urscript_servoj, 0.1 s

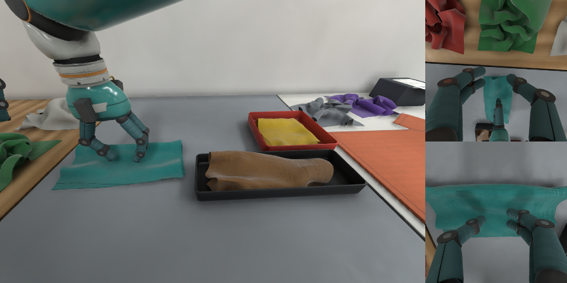R joints 94 -8 -81 42 -94 79 -28, 432 188 30, -1 0 -100, 13 -99 0, 36, tips 0 -27 145, 12 26 147, -12 26 147. L joints 84 90 -86 112 -84 72 43, 402 367 125, -1 0 -100, 100 6 -1, 36, tips 0 27 145, 12 -26 147, -12 -26 146. Torso joints 481. Base. Head 0 38. Camera 194 0 248, 79 0 -62, 0 -100 0
servoj([1.6397, -0.1404, -1.4124, 0.7388, -1.6452, 1.3748, -0.4934]) # right
rq_move(183) # right
set_thumb([0.000, -0.027, 0.145]) # right
set_index([0.012, 0.026, 0.147]) # right
set_middle([-0.012, 0.026, 0.147]) # right
servoj([1.4732, 1.5630, -1.4982, 1.9553, -1.4673, 1.2605, 0.7544]) # left
rq_move(182) # left
set_thumb([0.000, 0.027, 0.145]) # left
set_index([0.012, -0.026, 0.147]) # left
set_middle([-0.012, -0.026, 0.146]) # left
set_torso([0.481])
set_base([0.000, 0.000, 0.0000])
set_head([0.0013, 0.6633])

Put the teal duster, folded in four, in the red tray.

servoj([1.6366, -0.1431, -1.4143, 0.7342, -1.6465, 1.3717, -0.4952]) # right
rq_move(182) # right
set_index([0.012, 0.027, 0.147]) # right
rq_move(180) # left
set_thumb([0.000, 0.028, 0.146]) # left
set_middle([-0.012, -0.027, 0.146]) # left
set_base([0.000, 0.000, 0.0003])
